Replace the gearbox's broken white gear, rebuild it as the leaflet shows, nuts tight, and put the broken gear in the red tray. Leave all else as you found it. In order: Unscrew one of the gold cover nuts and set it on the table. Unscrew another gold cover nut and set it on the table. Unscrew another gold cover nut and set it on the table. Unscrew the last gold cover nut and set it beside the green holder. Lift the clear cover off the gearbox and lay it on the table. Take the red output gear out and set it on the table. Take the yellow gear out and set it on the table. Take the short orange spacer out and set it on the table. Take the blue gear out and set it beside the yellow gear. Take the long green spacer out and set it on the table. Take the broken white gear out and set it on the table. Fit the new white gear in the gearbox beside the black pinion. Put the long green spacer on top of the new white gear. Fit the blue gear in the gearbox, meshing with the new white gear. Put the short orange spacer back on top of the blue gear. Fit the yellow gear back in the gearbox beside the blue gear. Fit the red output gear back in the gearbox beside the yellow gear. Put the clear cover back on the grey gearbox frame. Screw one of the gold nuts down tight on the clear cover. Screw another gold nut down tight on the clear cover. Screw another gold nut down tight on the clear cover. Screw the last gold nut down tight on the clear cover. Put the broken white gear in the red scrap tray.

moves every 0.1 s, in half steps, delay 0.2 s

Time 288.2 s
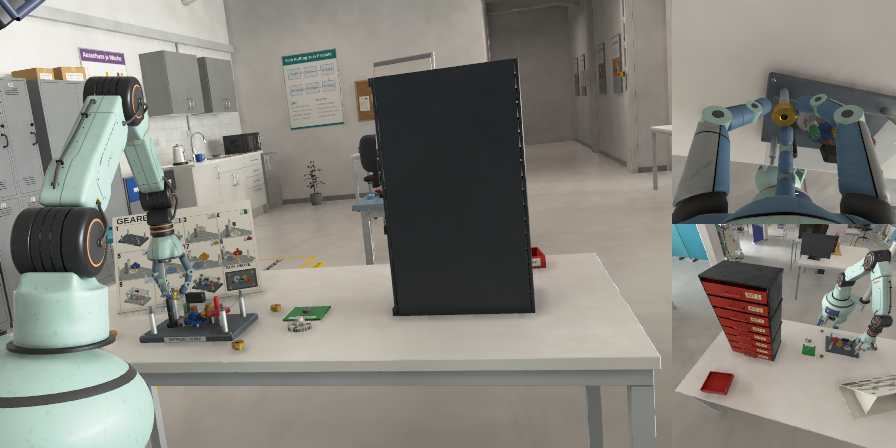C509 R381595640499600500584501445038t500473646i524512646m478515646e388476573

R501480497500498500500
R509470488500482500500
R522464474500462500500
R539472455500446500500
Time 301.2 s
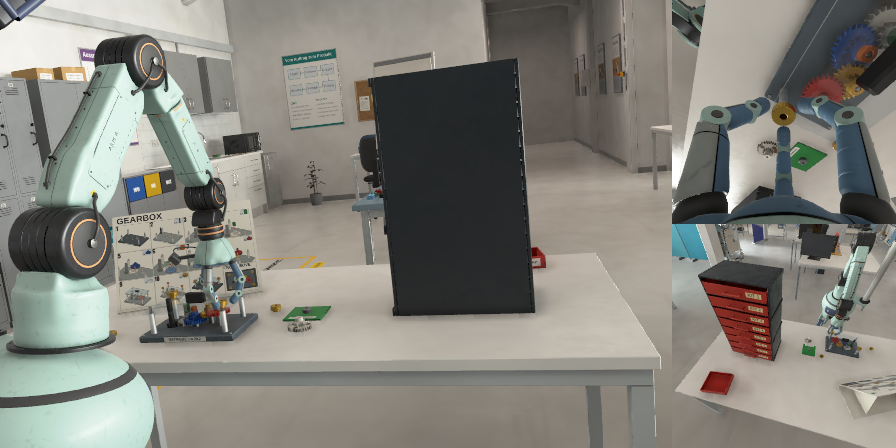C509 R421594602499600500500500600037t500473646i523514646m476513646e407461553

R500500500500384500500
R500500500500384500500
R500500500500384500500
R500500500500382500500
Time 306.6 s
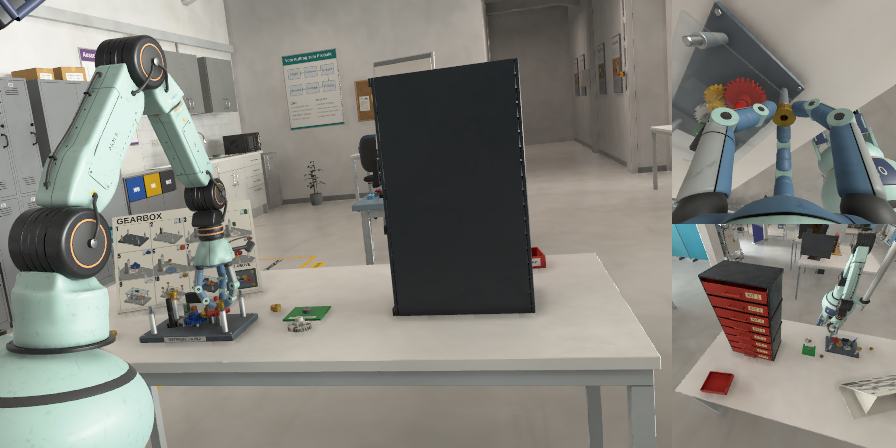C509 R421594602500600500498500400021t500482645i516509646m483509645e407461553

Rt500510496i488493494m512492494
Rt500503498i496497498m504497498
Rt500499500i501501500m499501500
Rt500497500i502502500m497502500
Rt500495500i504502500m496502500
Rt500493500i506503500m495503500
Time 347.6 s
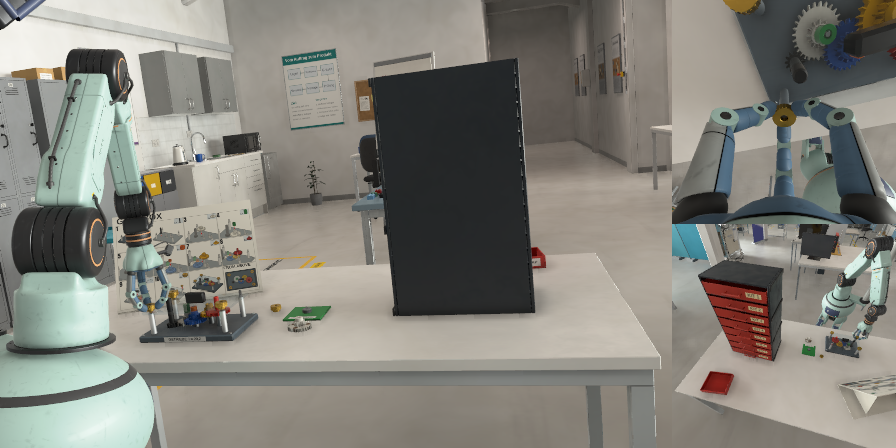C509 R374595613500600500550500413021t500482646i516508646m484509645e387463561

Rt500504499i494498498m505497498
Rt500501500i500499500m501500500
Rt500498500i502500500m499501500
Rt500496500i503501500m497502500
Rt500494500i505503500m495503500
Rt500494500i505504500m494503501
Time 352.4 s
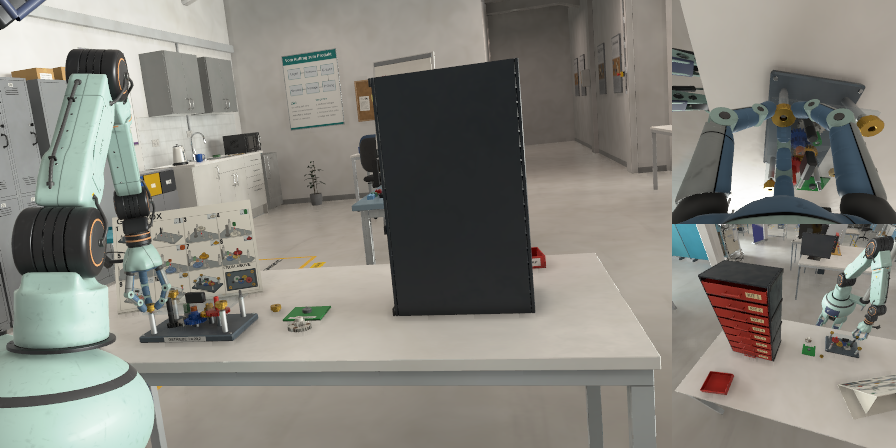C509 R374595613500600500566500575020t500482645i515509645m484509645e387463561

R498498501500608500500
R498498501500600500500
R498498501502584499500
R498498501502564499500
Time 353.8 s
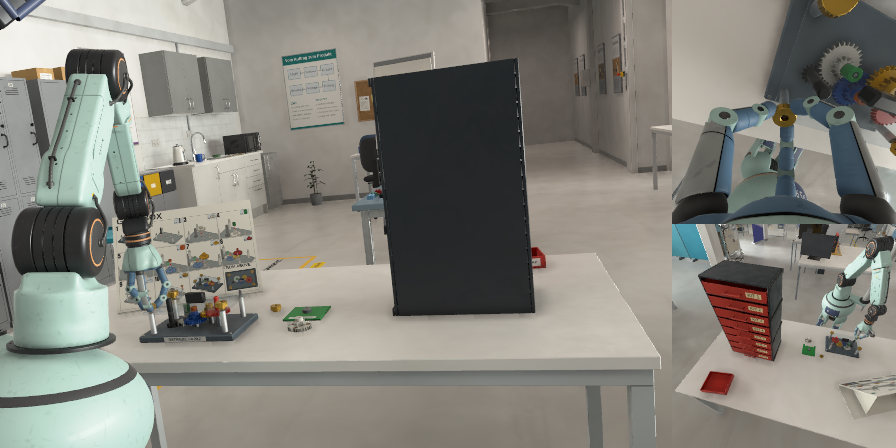C509 R374595613500600500591500458021t500482645i517506645m487513645e387463561

Rt500494500i505505500m493502500
Rt500494501i505506501m491501501
R500500500m493500501
Rt500498501i502503501
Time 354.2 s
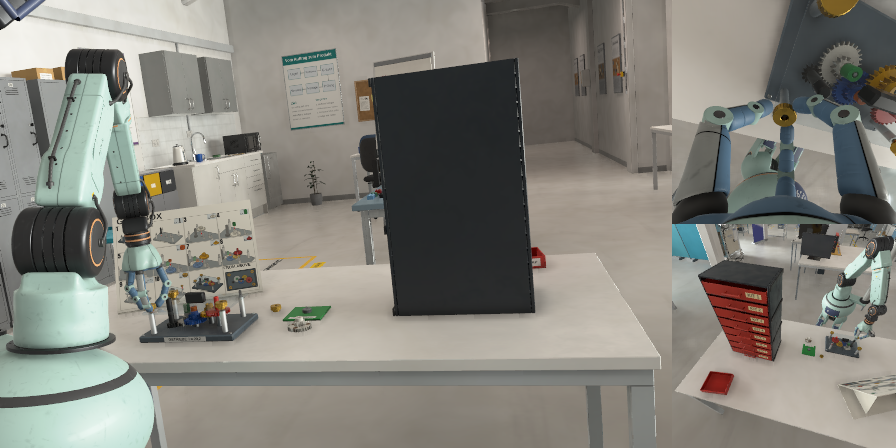C509 R374595613500600500591500458034t500475646i523510646m480515646e387463561

R500494500
R500486500t500499500
R506476503500490500500i500501500
R521466509500472500500
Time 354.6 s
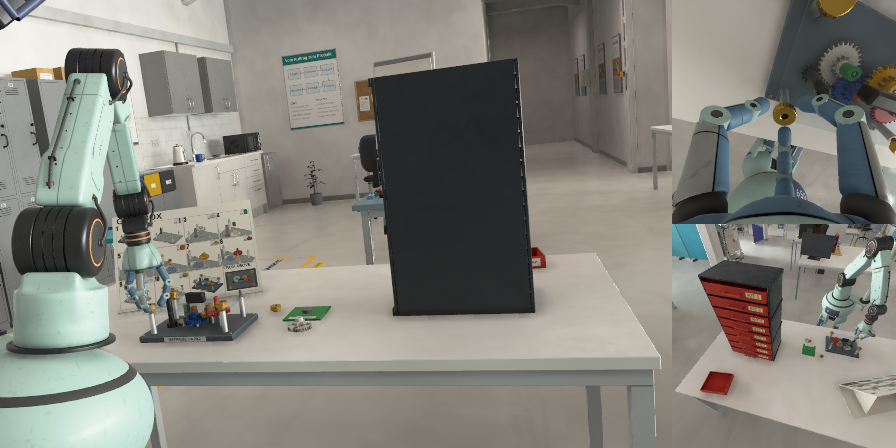C509 R374594613500600500591500458039t500473647i524513647m477514647e387463561

R543466519500456500500
R567478529500442500500
R584488535498432501500
R594496540498426501500
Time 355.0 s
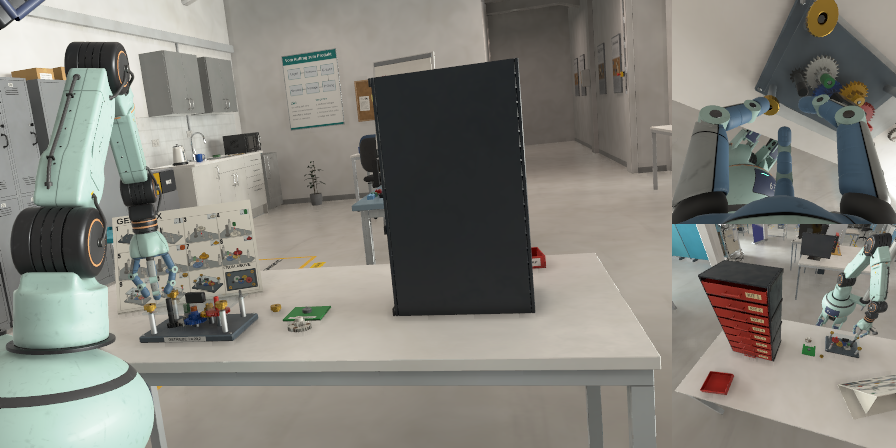C509 R381587616500600500598500482039t500472646i524514647m477514647e389461558

R598500543500422500500
R598500543502420499500
R599502540502418499500
R599504540500420500500
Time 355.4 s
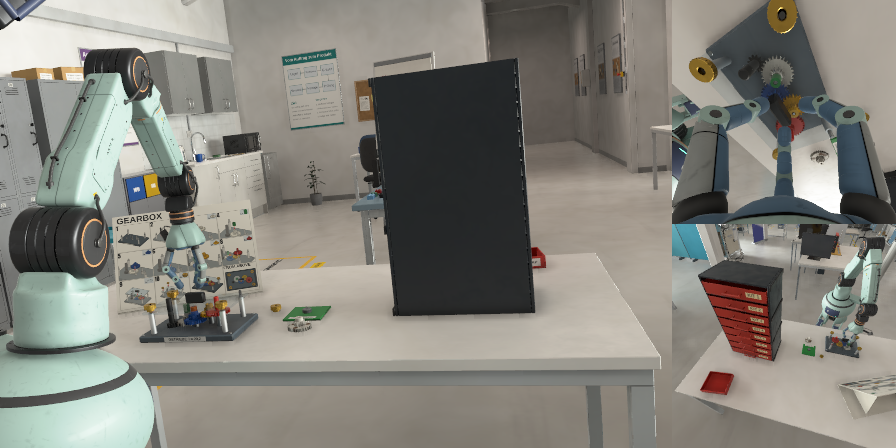C509 R402586626499600500592501538040t500472646i524514647m477514647e397464561

R600508542499420498500
R597514541501422497500
R593524541502422499500
R589538539500422500500
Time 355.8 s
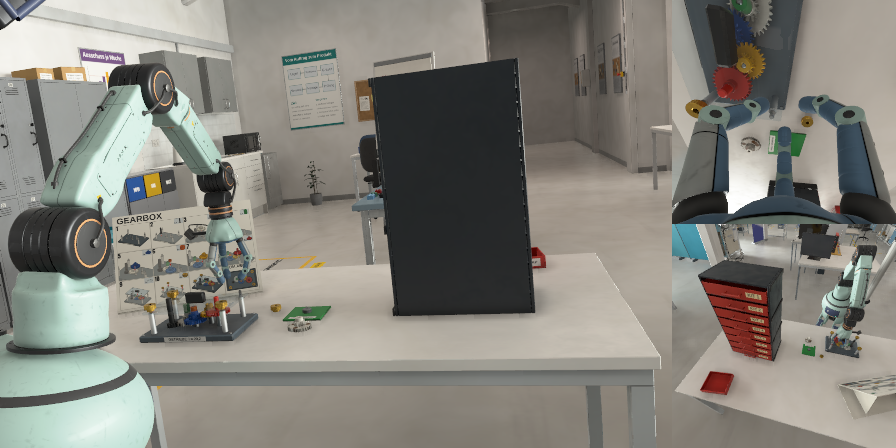C509 R426588636500600500547500588040t500472646i524514647m477514647e408475568

R578550532500426500500
R558560525502434499500
R537560516502444499500
R517552509502458499500
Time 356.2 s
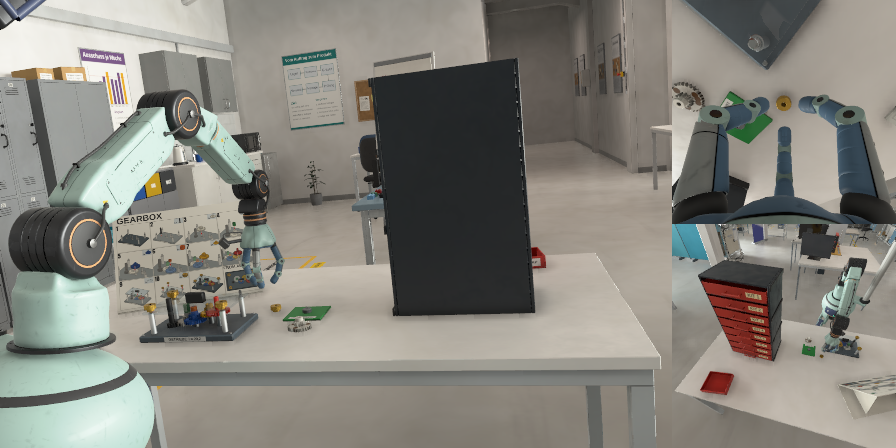C509 R443598643499600499494501600040t500472646i524514647m476514647e417490575

R506536503502472499500
R503522501502484499500
R500510500502492499500
hold
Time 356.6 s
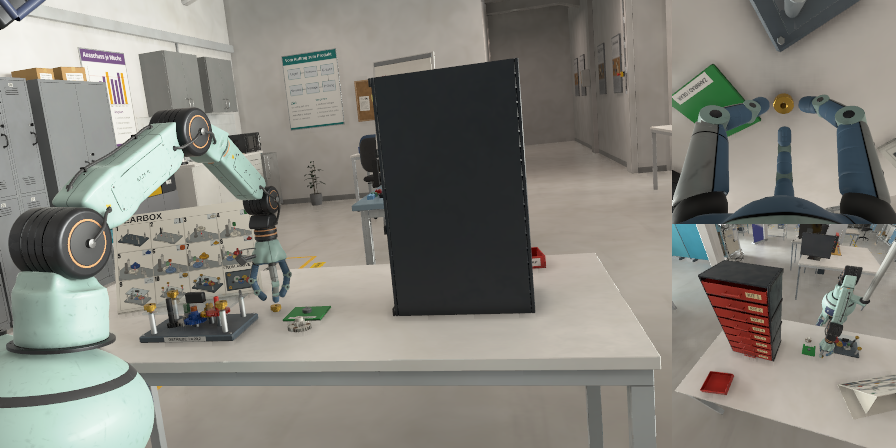C509 R446606645499600500471500596040t500472646i524514647m476514647e419495577

R500502500
R500502500
hold
hold
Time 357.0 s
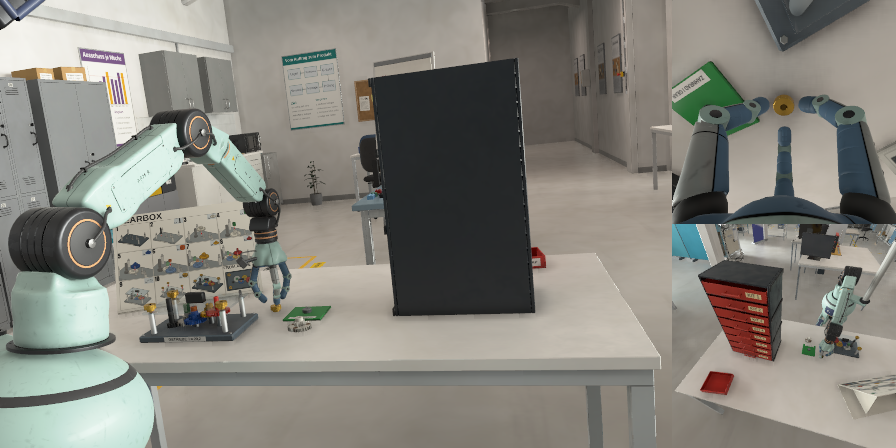C509 R446607645500600500469500595040t500472646i524514647m476514647e419496578

R500508500499498498500
R500518500
R500522500
R502520499
R501514497
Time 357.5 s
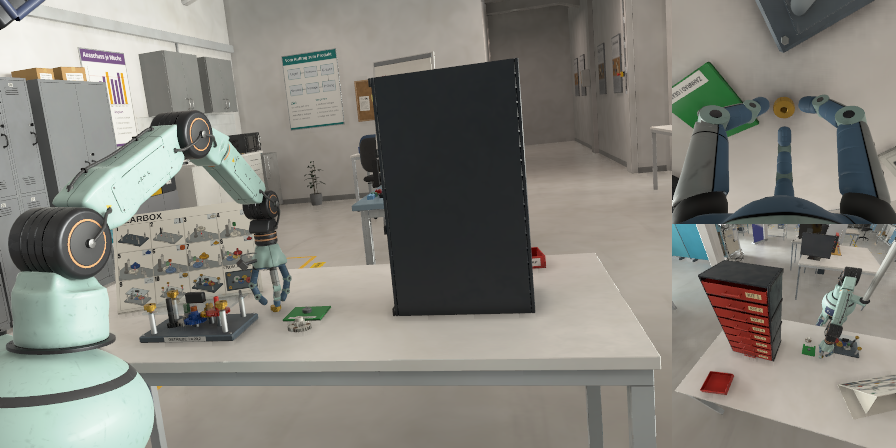C509 R446609645500600500468500595040t500472646i524514647m476514647e419497578

R499508498
hold
hold
hold
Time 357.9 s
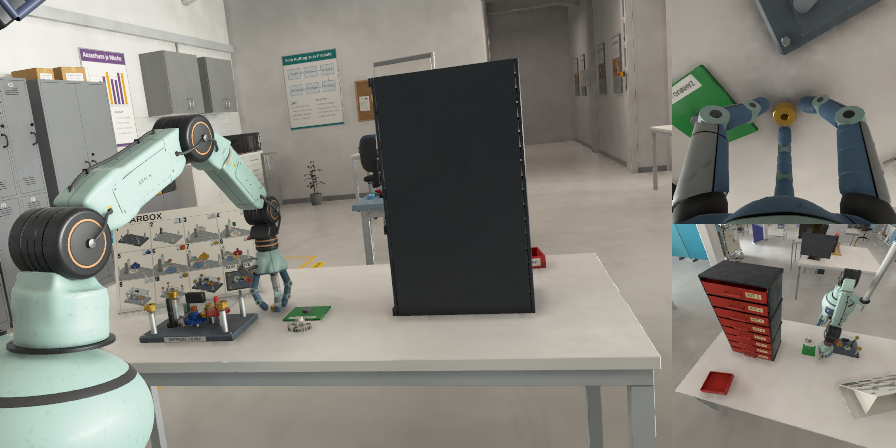C509 R446613644501600500468500595040t500472646i524514647m476514647e419499579

Rt500504500i496498500m504497500
hold
Rt500504500i496498500m504497500
Rt500504500i495498500m504497500
Rt500504500i496498500m504498500
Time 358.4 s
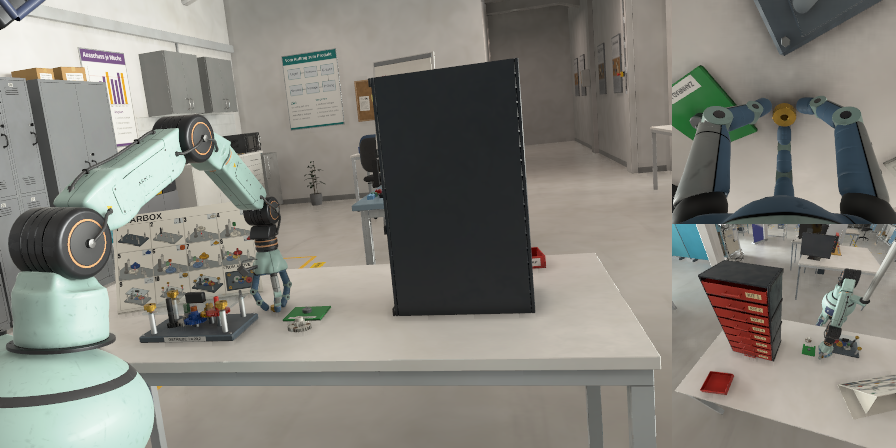C509 R446613644501600500468500595032t500476646i521512647m480512647e419499579

Rt500501500i499499499m502499499
Rt500504498i494496497m507496497
Rt500508496i488493494m512493494
Rt500508497
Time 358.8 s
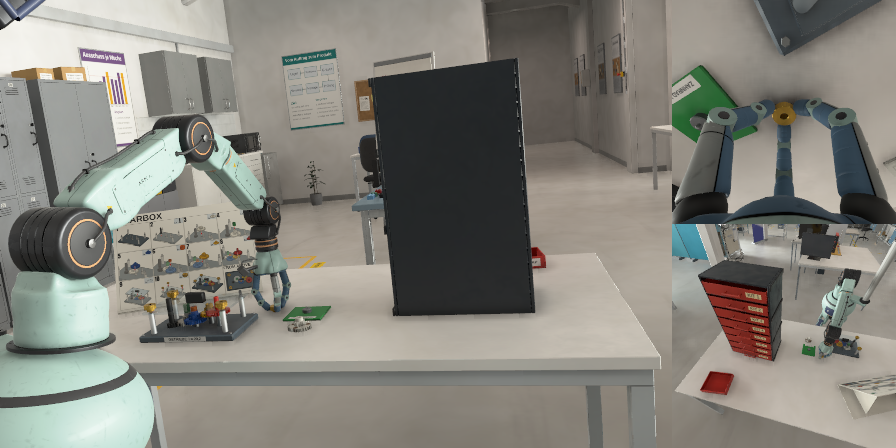C509 R446613644501600500468500595025t500479646i518510646m483510646e419499579

Rt500509497i488493494m512493494
R500498500i488493494
R500494500t500509496i487493494m513494494
R500482500500484500500
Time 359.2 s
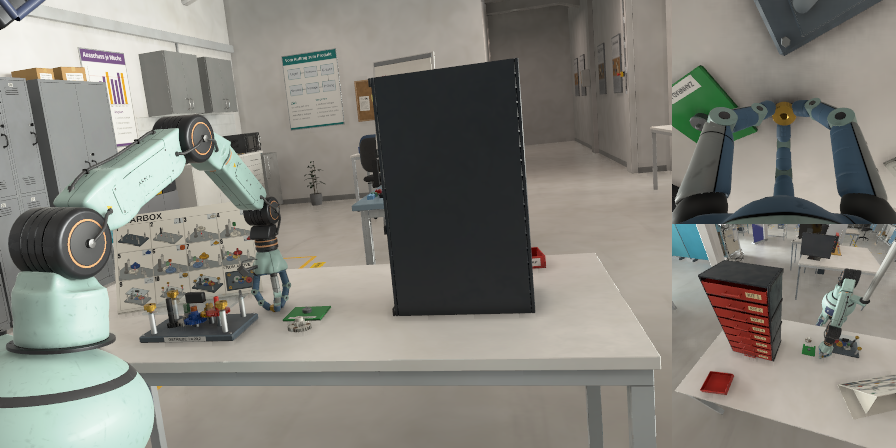C509 R446613644501600500468500595021t500481646i517509646m484509646e419499579

R500468500498454501500i486493493m513493493
R497454499498428501500t500510496
R494446497500412500500t500510495i485492492m514492492
R491444492498406501500t500512495i483490491m516491491
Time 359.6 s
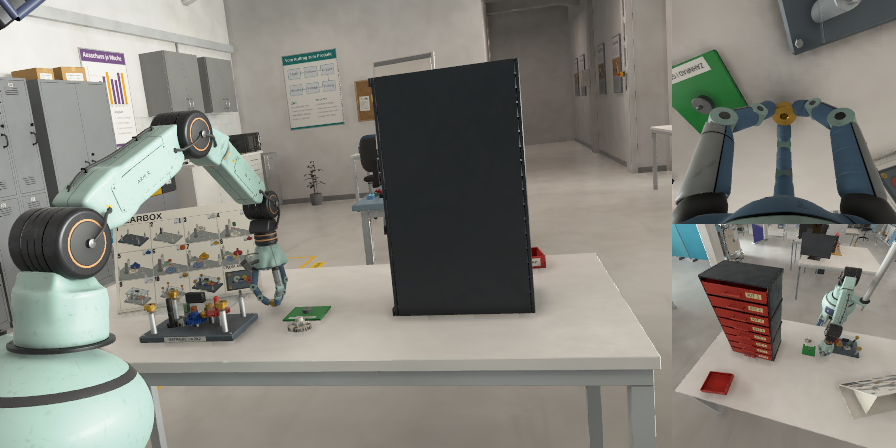C509 R446607644500600499447501585021t500481646i517509646m485509646e419497578

R487444489498404501500t500512494i482490490m517491490
R479450484498404501500
R470458476498402501500
R464470470499402503500
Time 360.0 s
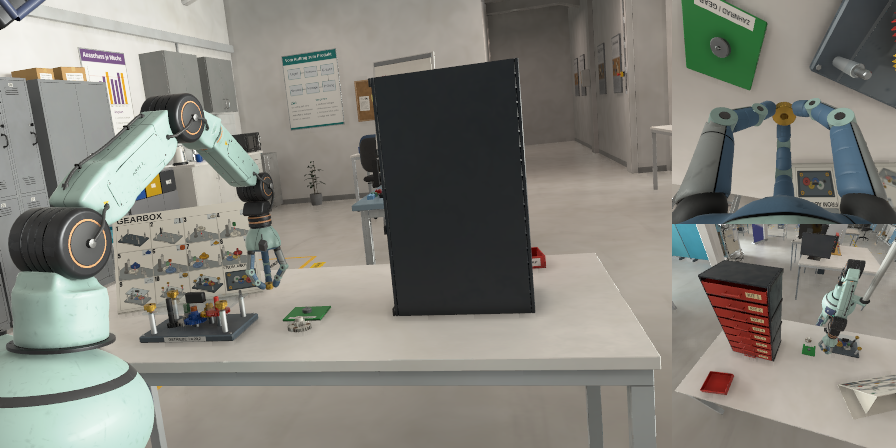C509 R443595642501600500404501529021t500481645i516509646m485508645e417488574

R460484465499404503500
R459494464500406500500
R457498465500408500500
R462498469498420501500
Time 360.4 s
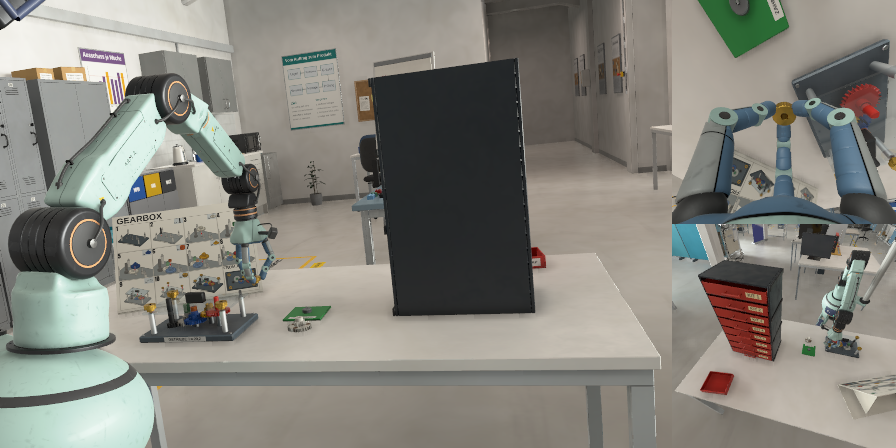C509 R435590635500600500410500456021t500481645i516509646m485508645e413478569

R473498476498440501500
R482500485498460501500
R491500492498480501500
hold
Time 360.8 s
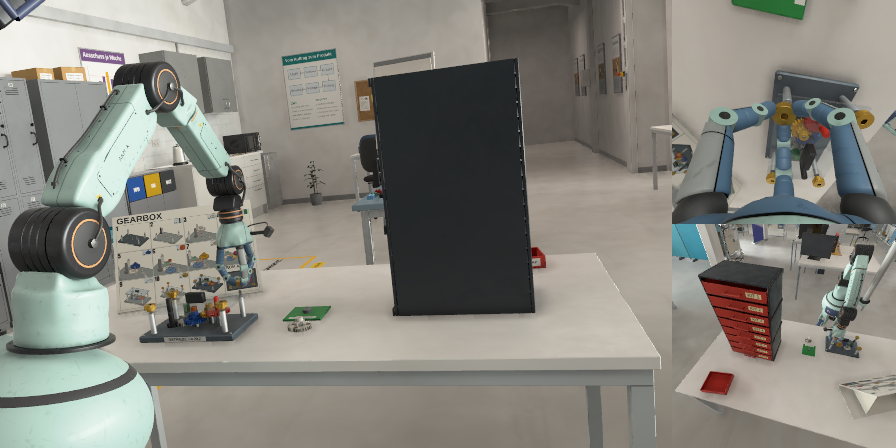C509 R428590629501600500448500414021t500481645i516509646m485508645e409471564

R500500500500498500500m517492491
hold
hold
R498504501501502502500
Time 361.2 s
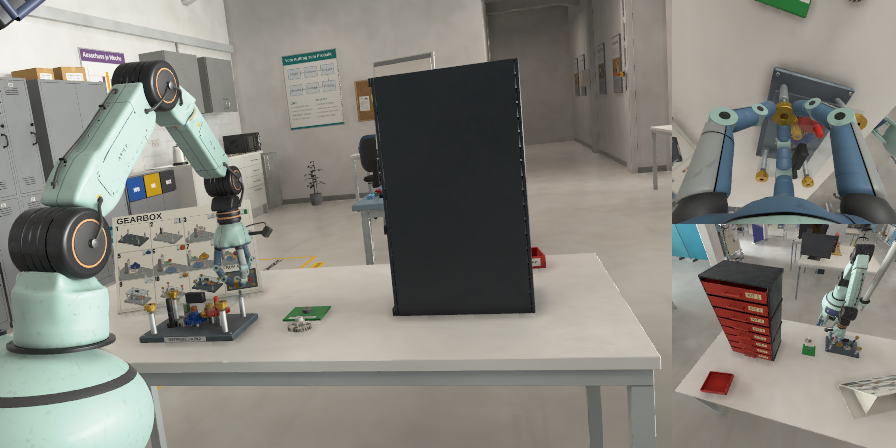C509 R427590628500600499451500413021t500482645i516509646m485509645e408471564

R497510499
R498512501
R498510501
R500512500
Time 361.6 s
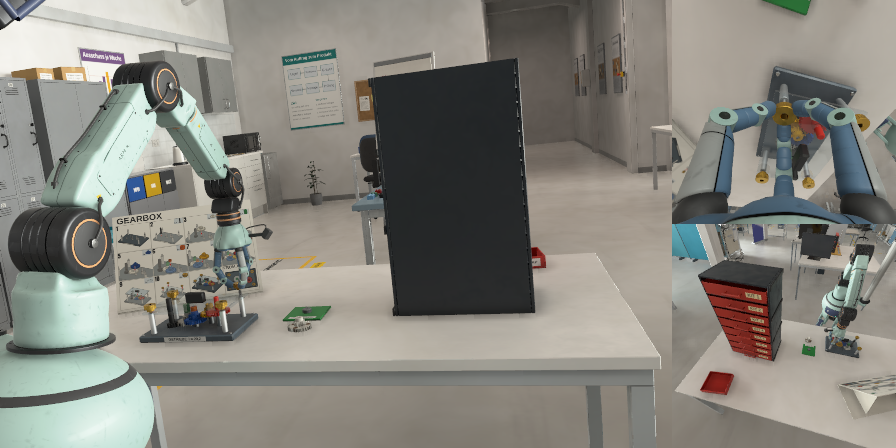C509 R427591628500600500451500413021t500482645i516509646m485509645e409472565

R500514500
R500510500
hold
hold
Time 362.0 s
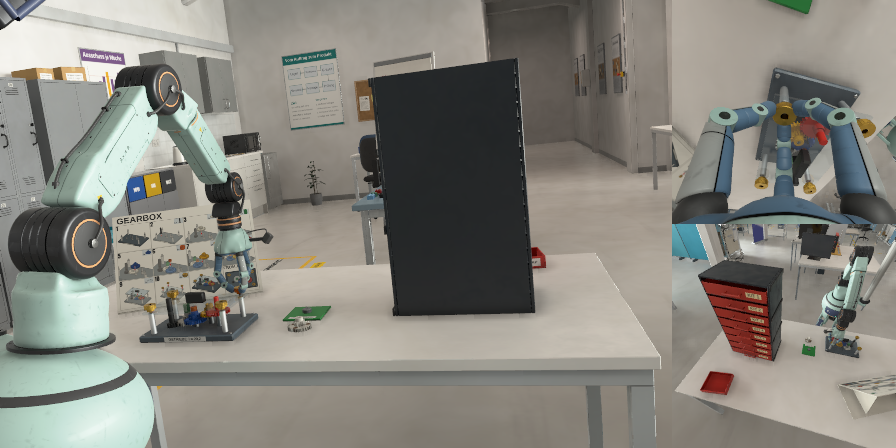C509 R427594628500600500451500413020t500482645i517509646m485509645e409473566

hold
R498502501500508500500
R498502501502548499500
R500502500502592499500
R500502500500612500500
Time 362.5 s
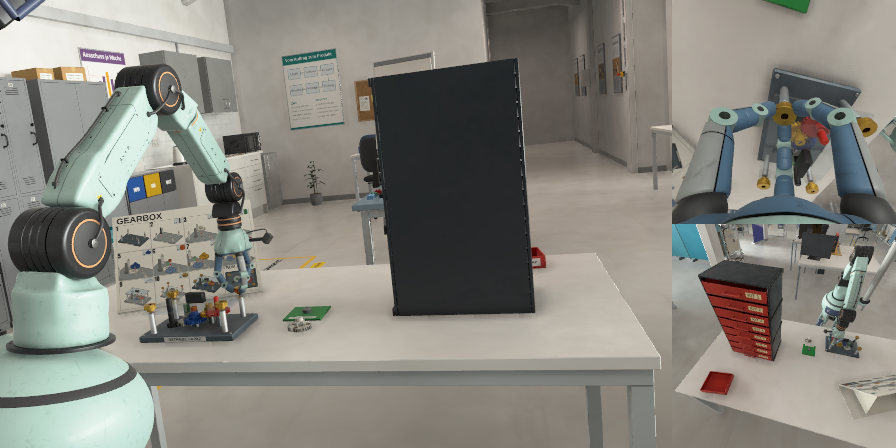C509 R427594628500600500444500417020t500482645i517509646m486509645e409473566

R500502500501616502500
R500502500501618502500
R499502498498616501500
R499502498498616501500
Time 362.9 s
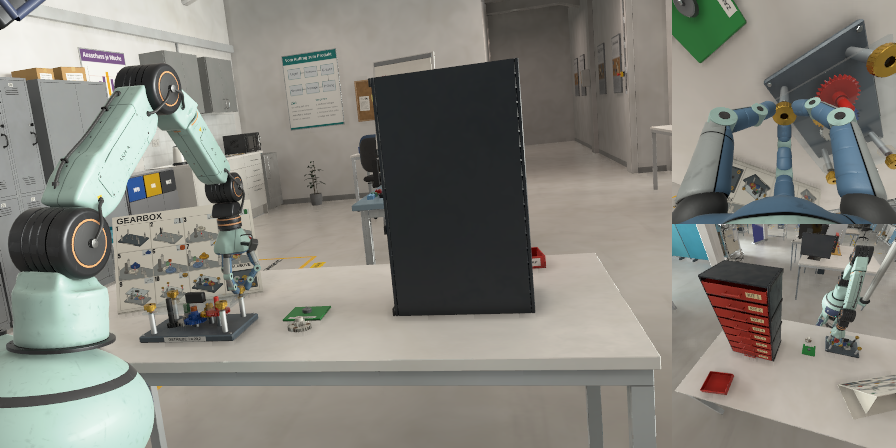C509 R427594629500600501401500487020t500481645i517509646m486509645e409473566

R497502499500616500500
R497502499500618500500
R497502499500618500500
R497502499500618500500
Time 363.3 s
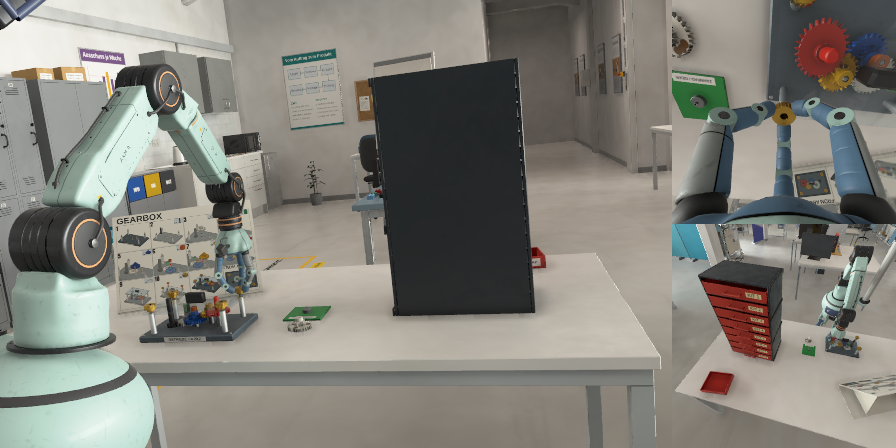C509 R427594628500600500427500568021t500481645i516508646m485508645e409473566

R497502499500616500500
R497502499500616500500t500512495m518493491
R498502501500616500500
R498502501501616502500
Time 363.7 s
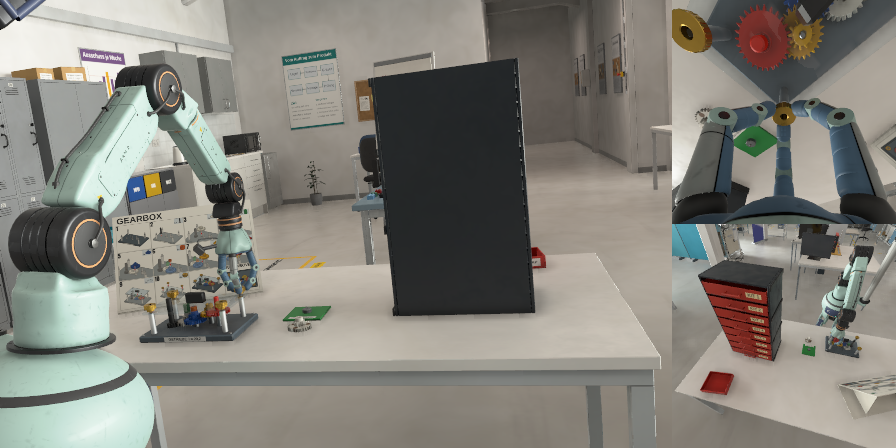C509 R427594628500600500508500600021t500481645i516509646m485508646e409473566

R497500502501618502500
R497500502500618500500
R499502503500616500500
R499502503500616500500
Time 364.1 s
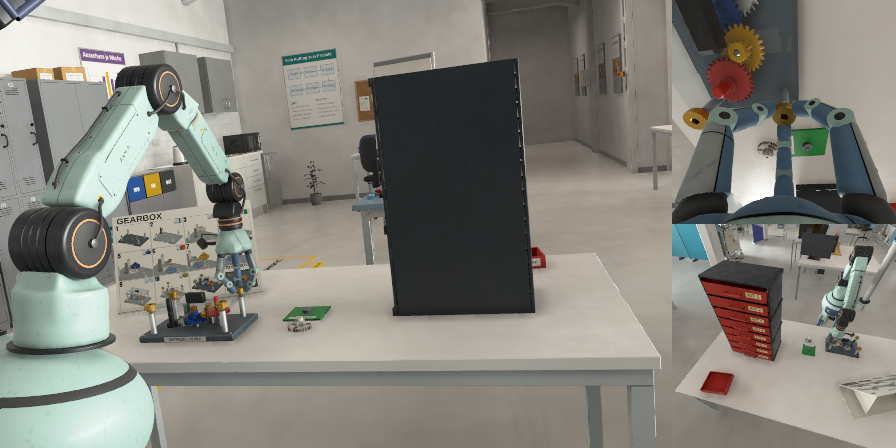C509 R427594628499600500583500556021t500482645i516509646m485509646e409473566

R499500503502616499500
R499500503502616499500
R499500503500616500500
R502500503500618500500
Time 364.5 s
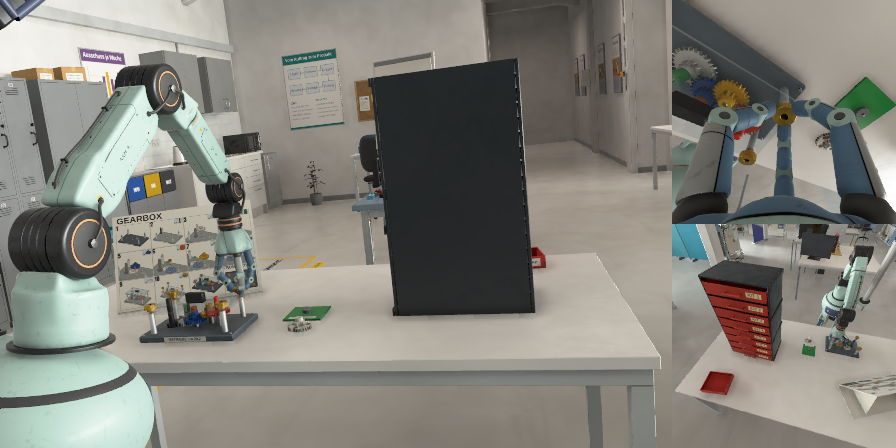C509 R427594628500600501592501461021t500482645i516509646m485509646e409473566

R502500503500616500500i481490489m518492490
R502500503500616500500
R502500503499608498500
R501500502499568498500
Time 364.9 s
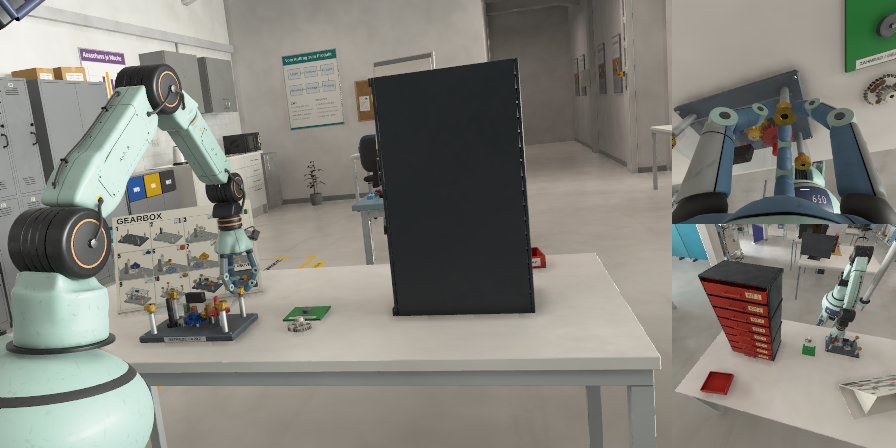C509 R427594628499600500538501408021t500482645i516509646m485509646e409473566

R503500501502524499500
hold
hold
Rt500508497i486492493m514493493
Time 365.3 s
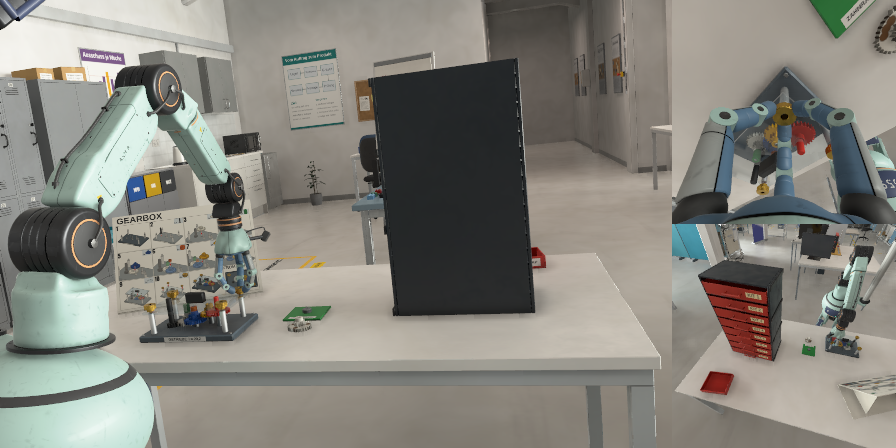C509 R427594628500600501497501400021t500482645i516509646m485509646e409473566

Rt500503499i495497498m505498498
Rt500499500i501501500m499501500
Rt500497500i503502500m498502500
Rt500495500i504502500m496502500
Rt500493500i505503500m494503500
Rt500495501m494503500
Rm496502500
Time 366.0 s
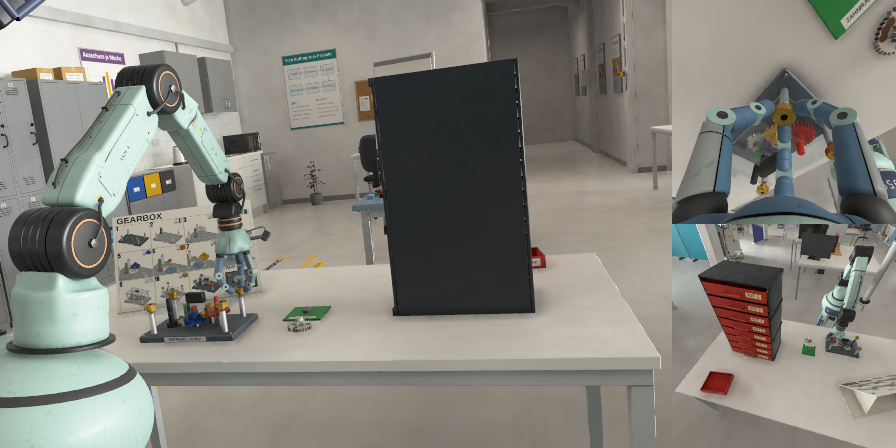C509 R427594628500600501498501400028t500478646i519511646m482511646e409473566

R498500501500492500500m499501500
R500500500500452500500
R500500500500406500500
R500500500500388500500
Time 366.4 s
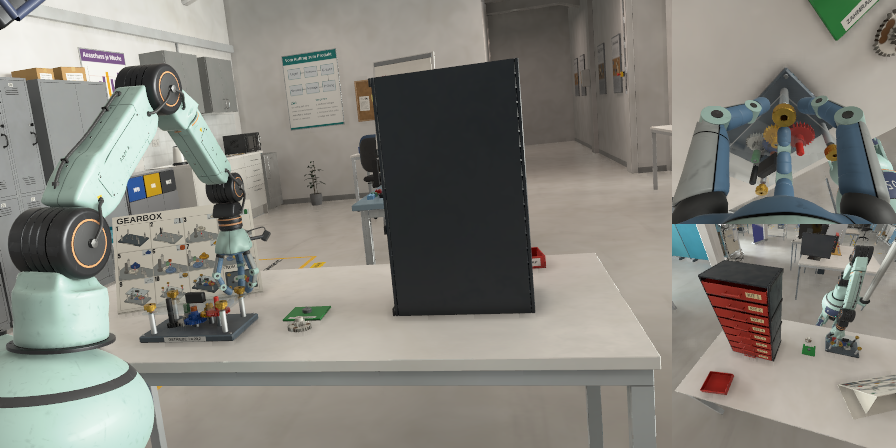C509 R427594628500600501500501400038t500473647i523513646m476514646e409473566

R500500500500384500500
R500500500500384500500
R500500500500384500500
R500500500500384500500
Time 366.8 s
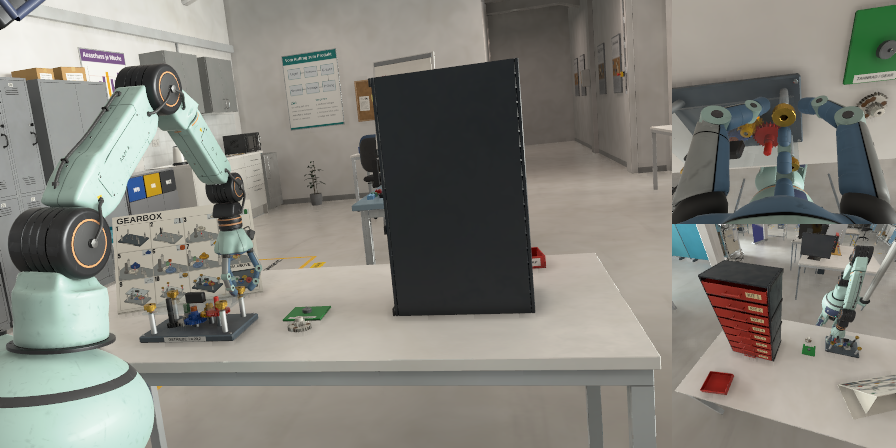C509 R427594628500600500579500438038t500473647i523513646m477514646e409473566

R500500500500384500500
R500500500500384500500
R500500500500384500500
R500500500500384500500
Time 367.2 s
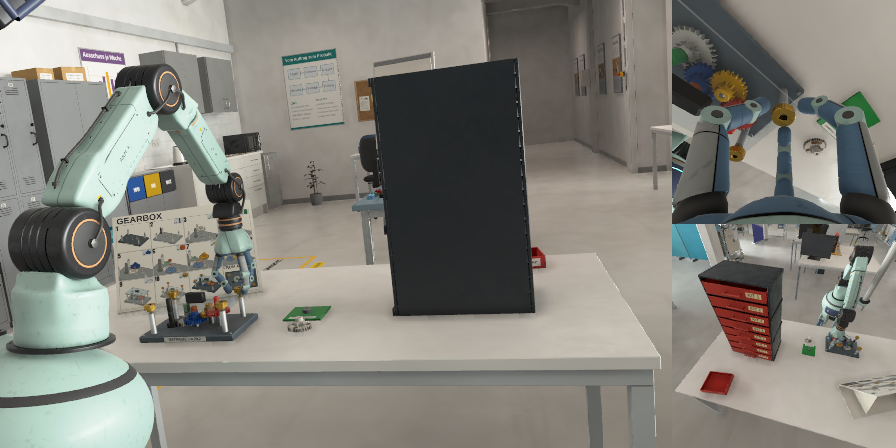C509 R427594628500600501599500511038t500473647i523513646m477514646e409473566

R500500500500384500500
R500500500500384500500
R500500500500382500500
R500500500500384500500
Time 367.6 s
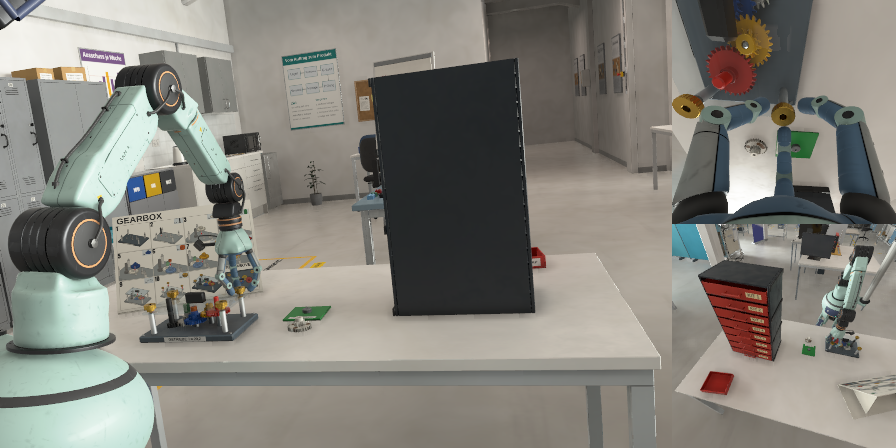C509 R427594628500600501554499584038t500473647i523513646m477514646e409473566

R500500500500384500500
R500500500499384498500
R500502500499384498500
R500500500500384500500
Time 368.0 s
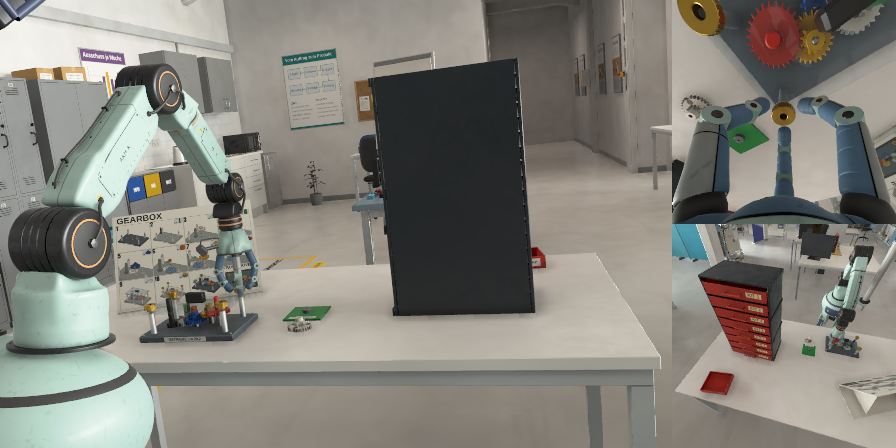C509 R427594628500600501458499591038t500473647i523513646m477514646e409473566

R500500500500386500500
R500500500500384500500
R500500500500382500500
R500500500500382500500
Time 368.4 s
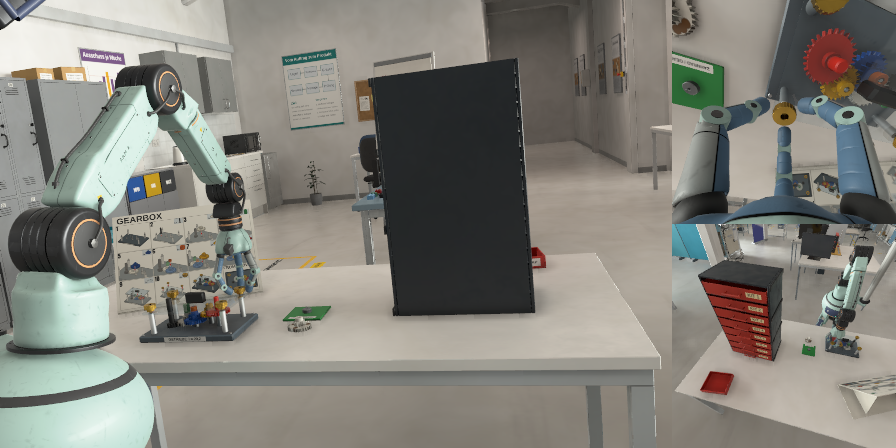C509 R427594628500600501407500536038t500473647i523513646m477514646e409473566

R500500500500384500500
R500500500500384500500
R500500500500392500500
R500500500500434500500
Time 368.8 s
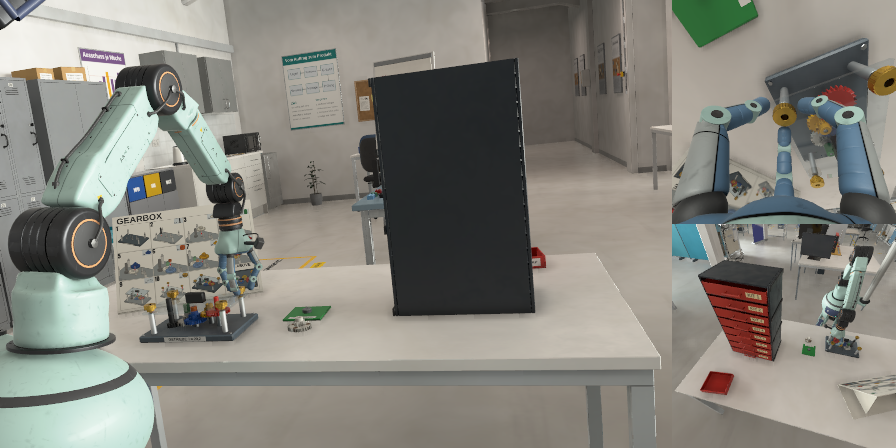C509 R427594628499600500414500449038t500473647i523513646m477514646e409473566

R500500500500478500500
hold
hold
Rt500505500i497498500m504497500
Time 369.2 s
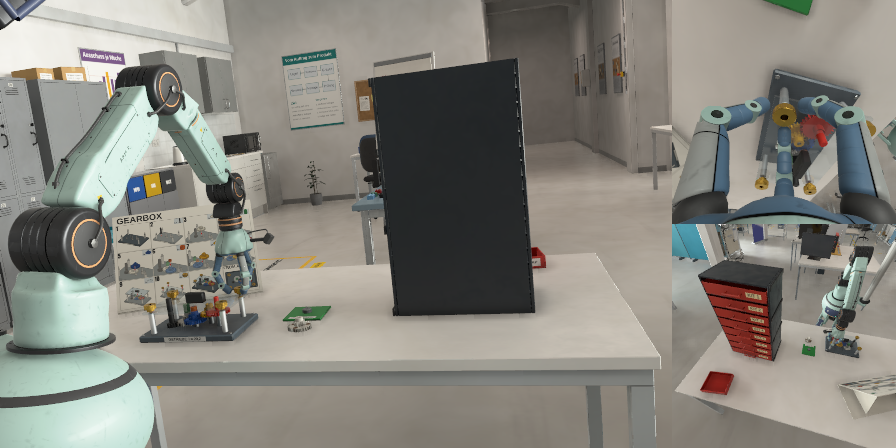C509 R427594628500600500451500413038t500473647i523513646m477514646e409473566

hold
Rt500505500
Rt500504500i497498500m504498500
Rt500503500i497498500m504498500
Ri497498500
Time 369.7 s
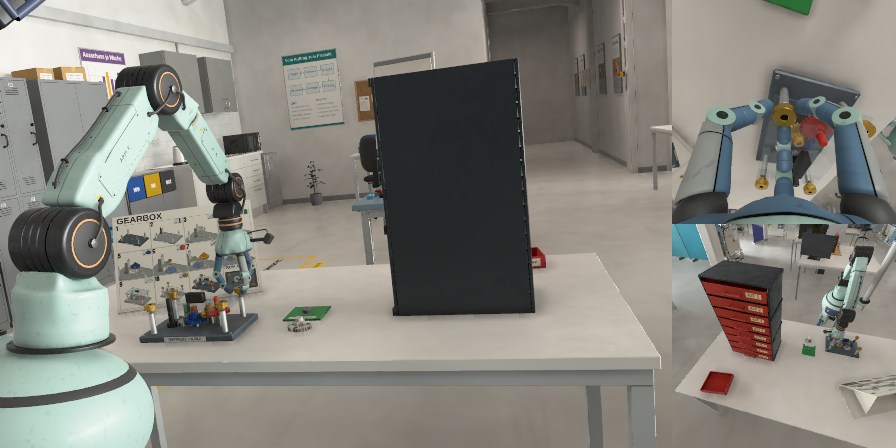C509 R427594628500600500450500413029t500479647i520512646m480511646e409473566

Rt500504499i497498499m504497498
Rt500507497i492495496m509495496
Rt500510495i489493494m512493493
Ri489493494
R500500500500526500500t500509496i489493494m512492494
R500498500502574499500i488493494m512492494
